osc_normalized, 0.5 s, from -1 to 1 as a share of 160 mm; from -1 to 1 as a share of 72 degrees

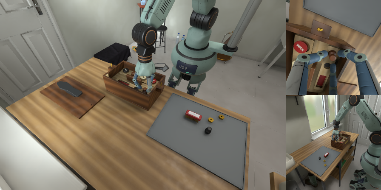R 475 -90 119, 4 8 -100, 99 -17 2, 36, tips 0 -26 146, 21 9 145, -26 14 146. Base. Camera 888 145 561, -59 -36 -72, -53 85 1

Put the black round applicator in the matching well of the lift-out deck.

[0.021, 0.560, 0.201, -0.018, 0.027, 0.031, 0.51, 0.000, -0.008, 0.005, -0.005, 0.010, 0.003, 0.009, -0.001, -0.002, 0.000, 0.000, 0.000]
